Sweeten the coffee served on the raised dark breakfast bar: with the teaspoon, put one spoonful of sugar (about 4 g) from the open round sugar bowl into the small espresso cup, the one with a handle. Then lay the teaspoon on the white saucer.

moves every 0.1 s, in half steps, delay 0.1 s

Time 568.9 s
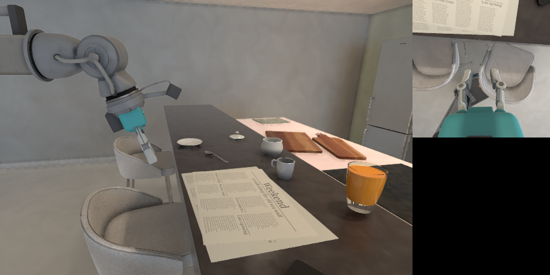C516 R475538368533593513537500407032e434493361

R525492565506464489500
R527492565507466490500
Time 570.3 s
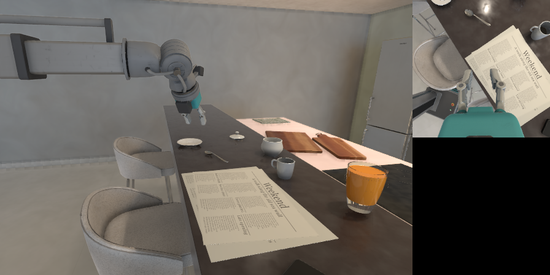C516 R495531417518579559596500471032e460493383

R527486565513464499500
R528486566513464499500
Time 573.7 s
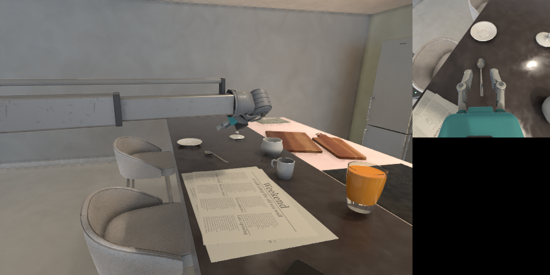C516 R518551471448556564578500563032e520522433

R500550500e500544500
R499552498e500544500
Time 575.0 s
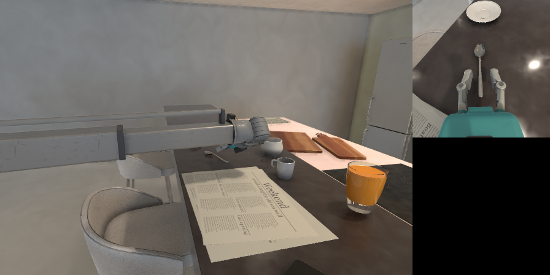C516 R518571471447554565578500563032e521544432

R499514498492498493500
R497520499489498490500
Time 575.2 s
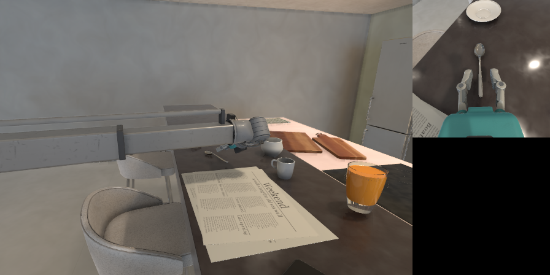C516 R518571471448555565578500563032e521544432

R497522499486500489500
R498524496486500489500
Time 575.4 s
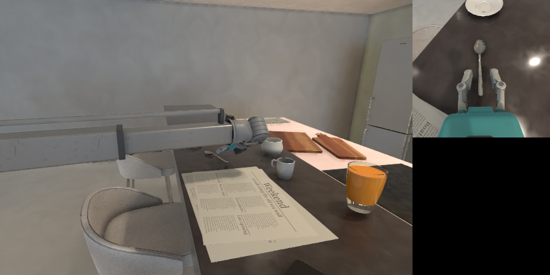C516 R518574471450561561577500563032e519544434

R498524496486498489500
R499522498487498491500
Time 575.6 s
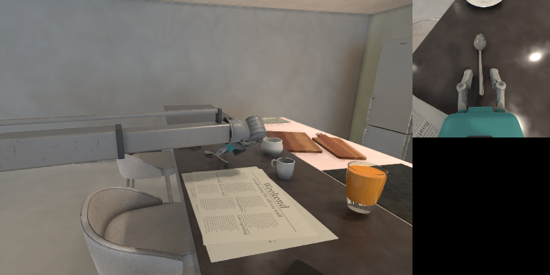C516 R518576471452565559577500563032e518544435

R499516498490500492500
R499508498
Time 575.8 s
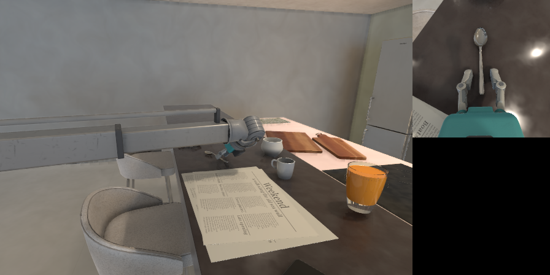C516 R518579471454571554577500564032e517544437

R499502498
hold
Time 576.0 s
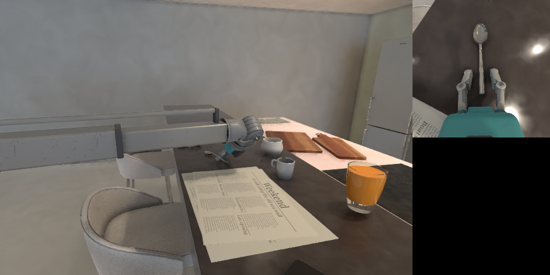C516 R518579470456572553577500564032e516544437

R500500500500500500468
hold
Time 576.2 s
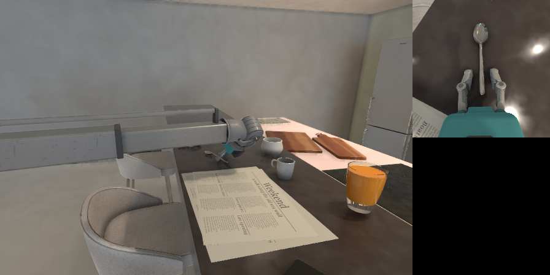C516 R518580470456572553577500564032e516544437

hold
hold
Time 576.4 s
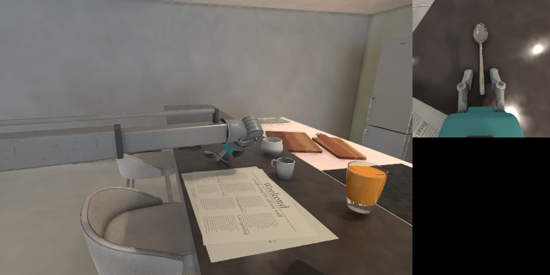C516 R518580470456572553577500564029e516544437

hold
hold
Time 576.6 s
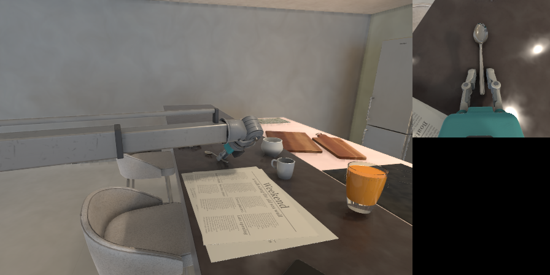C516 R518580470456572553577500564010e516544437

hold
hold
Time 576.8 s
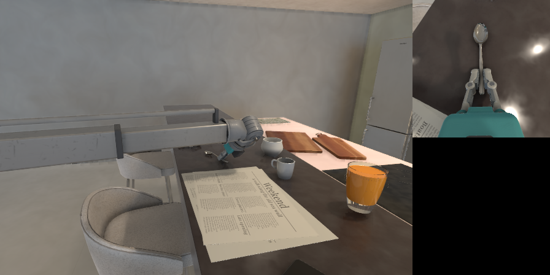C516 R518580470456572553577500564008e516544437

hold
hold
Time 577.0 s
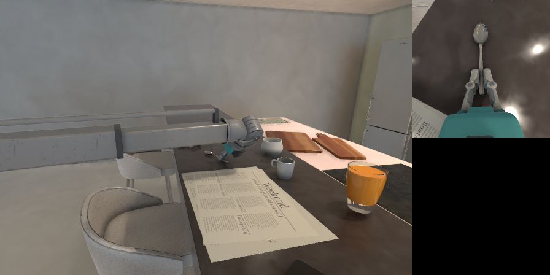C516 R518580470456572553577500564007e516544437

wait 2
R500496500
R500488500e501486502
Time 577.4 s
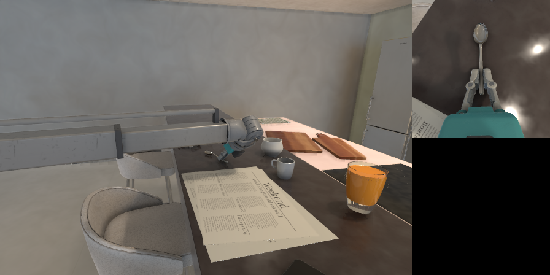C516 R518580470456572553577500564007e516544437

R500474500e501474502
R500460500e502464499
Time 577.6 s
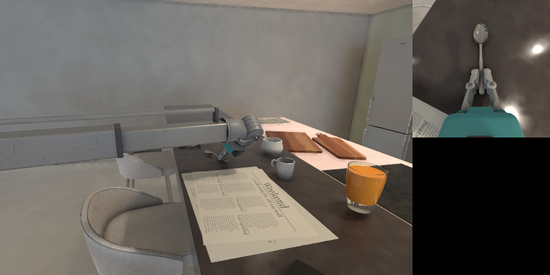C516 R518579470456572553577500564007e516543437

R500448500e504456498
R500442500e503456497
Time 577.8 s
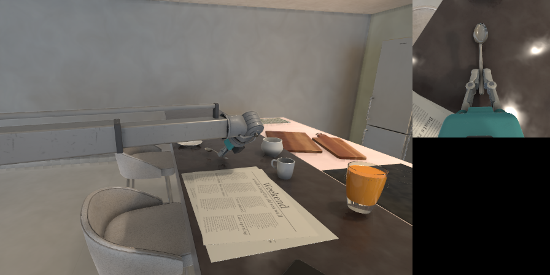C516 R518575470456572553577500564007e516539437

R500444500e504456498
R500446500e502456499
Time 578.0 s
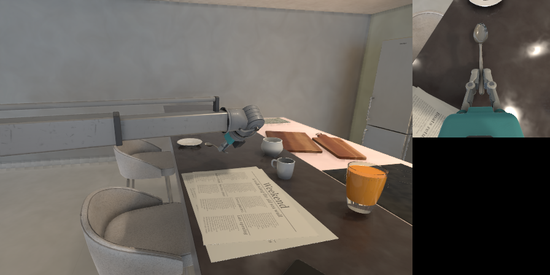C516 R518569470455571554577500564007e516534436

R500448500e500456500
R500448500e500456500
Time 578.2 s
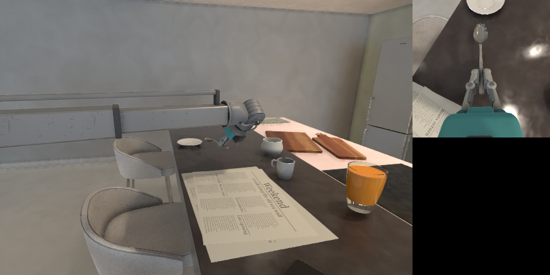C516 R518564470455571554577500564007e517529436

R500448500e500456500
R500448500e500456500
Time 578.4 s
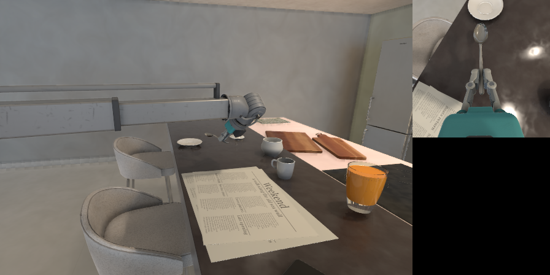C516 R518559470455571554577500564007e517524436

R499448498e500456500
R499448498e500456500
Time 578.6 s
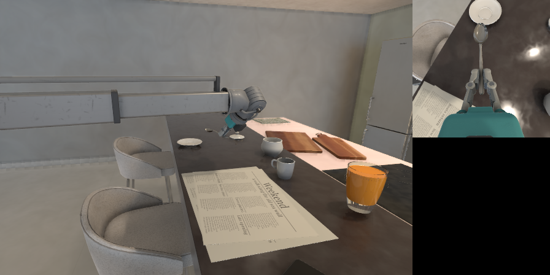C516 R518554470455571554577500564007e517519436

R500450500e500456500
R500458500e497456503
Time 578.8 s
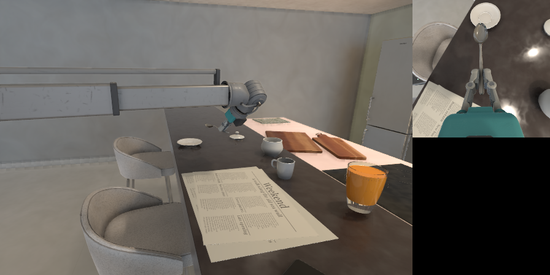C516 R518549470455571554577500564007e517514436

R498472501e497468503
R498488501e499486503
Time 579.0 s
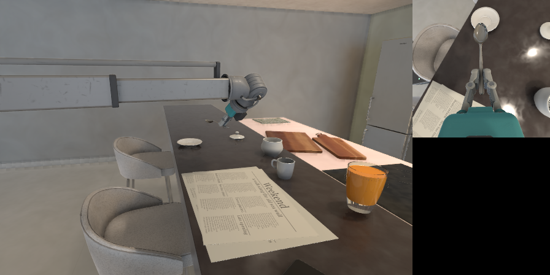C516 R518544470455572554577500564007e516509436

hold
hold
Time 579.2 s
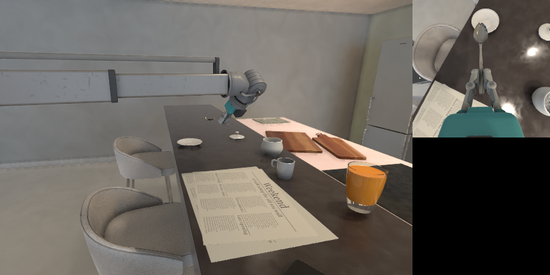C516 R518543470456572553577500564007e516507437

R507504497499504494500
R512508492499510487500
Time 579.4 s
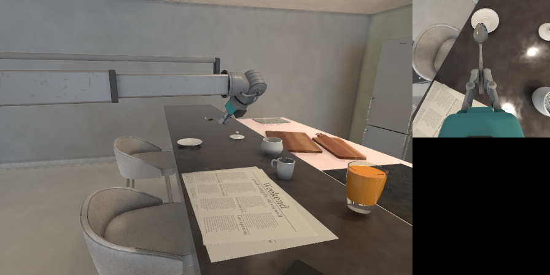C516 R518543470456572553577500564007e516508437

R519512489500516480500
R525514487499520474500
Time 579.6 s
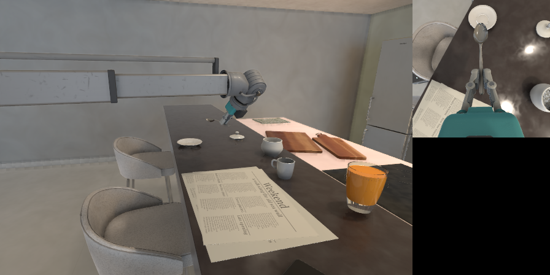C516 R519544470461574554579497561007e515508436

R528514485496522471500
R527514488496522471500
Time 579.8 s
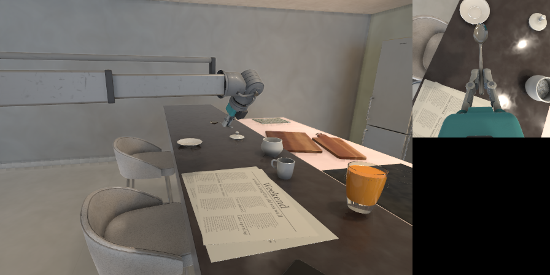C516 R522545468472577557583489555007e512508433

R528512490496522471500
R527510492493522470500
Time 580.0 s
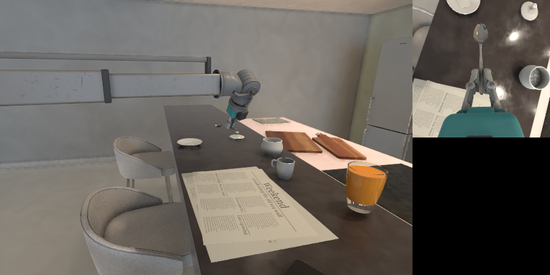C516 R525547467485581557585481549007e509507432

R528508494491520471500
R528506494490520472500
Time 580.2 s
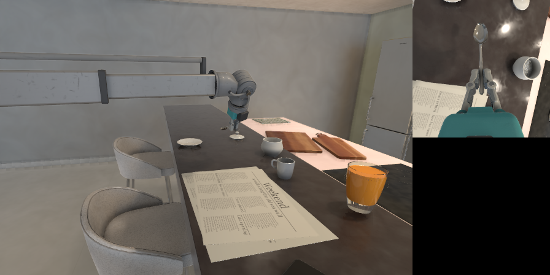C516 R528548466499583556587473542007e505508431

R529504496487520471500
R528502498485518472500
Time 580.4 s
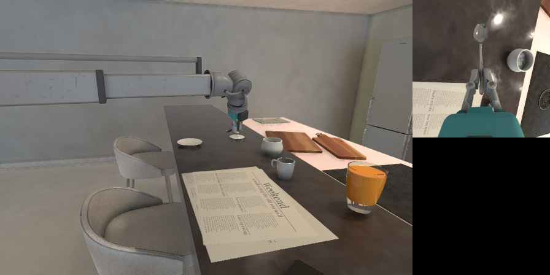C516 R531549465512584552586465537007e502508432

R529498502483518472500
R532498503481518473500
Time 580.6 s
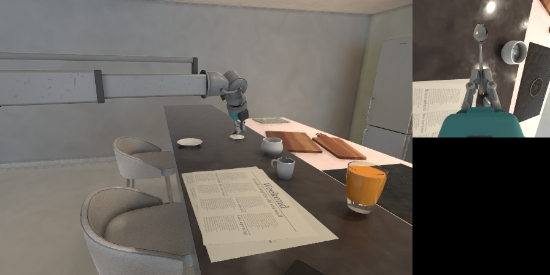C516 R534549465524585546584458533007e500508434

R533496505482518475500
R534494507480516476500
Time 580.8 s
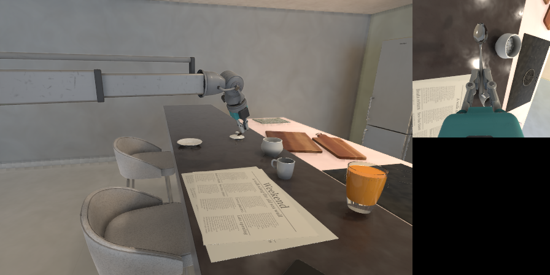C516 R539549465538585536582451530007e497508440

R537492510477516478500
R540490511475516478500
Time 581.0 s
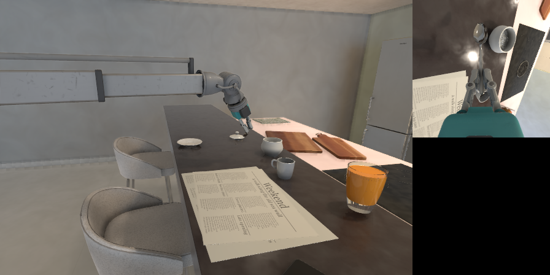C516 R542549466545584530579447529007e497508442

R543488513473514479500
R544486515472514482500
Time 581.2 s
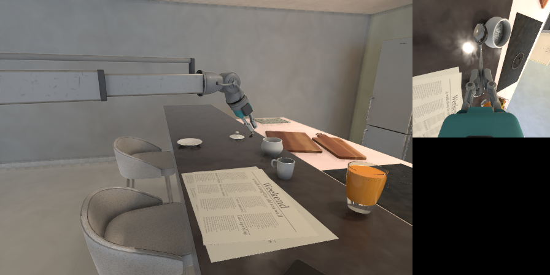C516 R546548467554582519577443530007e497508448

R549486515469514485500
R552486518467512486500
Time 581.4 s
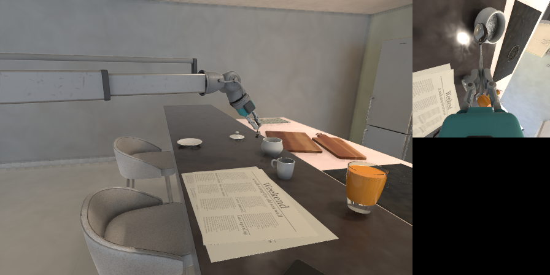C516 R551546469560580507574441532007e499507455

R556486521468512488500
R555486519470510492500
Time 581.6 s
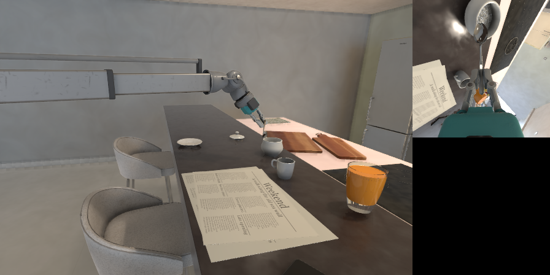C516 R557545471564577495573442536007e503507463

R542488516478508495500
R526492510486504498500
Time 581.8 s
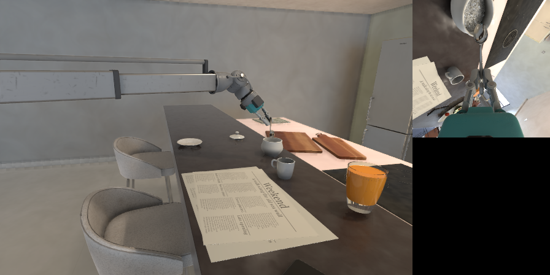C516 R563544473566573484573444539007e509508470

R512494503493502499500
hold
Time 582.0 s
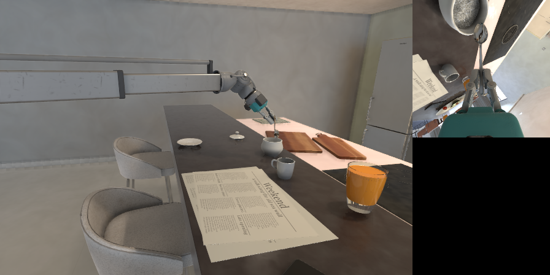C516 R567543474566572478573446542007e512508474

hold
hold
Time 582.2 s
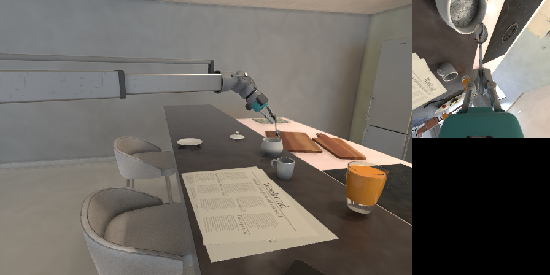C516 R567542474566571477573445541007e512508474

R500504500
R500518500e501518502
R500534500e500534500
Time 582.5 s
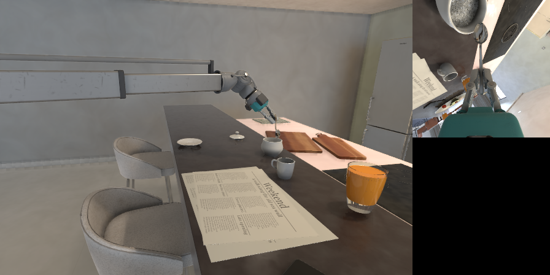C516 R567543474566571477573445541007e512508474

R500546500e502542499
R500548500e503544501
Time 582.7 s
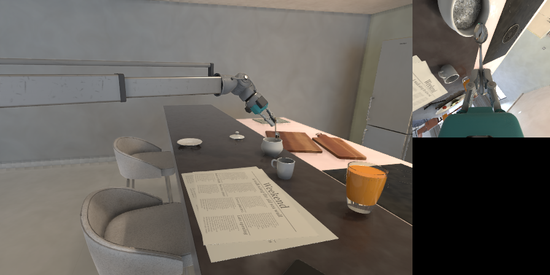C516 R567548474566571477573445541007e512514474

R500542500e501542502
R500526500e501526502
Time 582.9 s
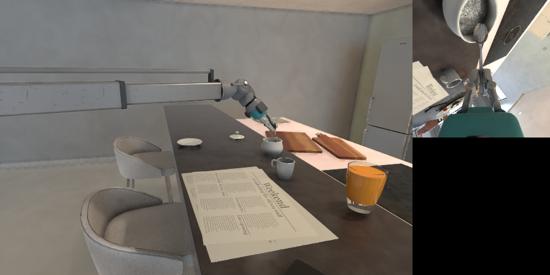C516 R567551474566572477573446541007e512516474

hold
hold
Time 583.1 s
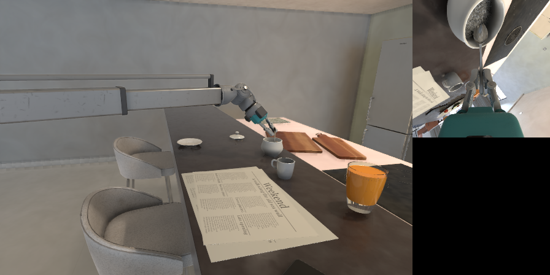C516 R567555474566571477573445541007e512520474

hold
hold
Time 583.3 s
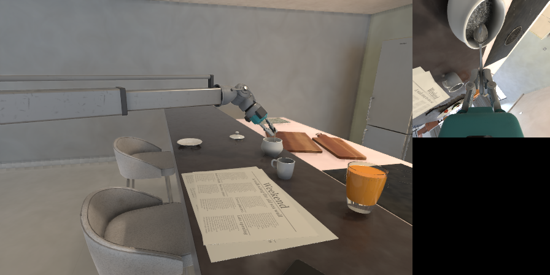C516 R567555474566571477573445541007e512520474

hold
R497504499503498503500
